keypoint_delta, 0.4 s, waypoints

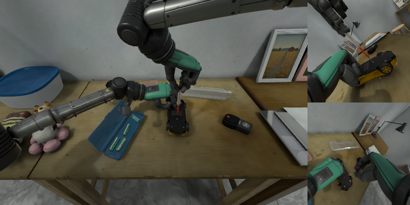R 71 239 330, 7 100 1, 90 -7 43, 1, tips 15 39 124, 24 57 126, 6 54 125, -10 43 56, -22 41 51. L 74 366 380, 59 80 6, -80 60 -5, 0, tips 21 -44 80, 17 -50 125, 6 -44 74, -10 -40 66, -22 -39 60. Base. Head 5 25. Camera 417, -2 67 75, 100 2 0

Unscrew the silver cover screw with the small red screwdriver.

R500503505504499497495500494t502509497i498492497m500498499r500500500l500500500 L501501501497502499497502499t500501500i499497500m500500500r500500500l500500501 B500500500 E499500
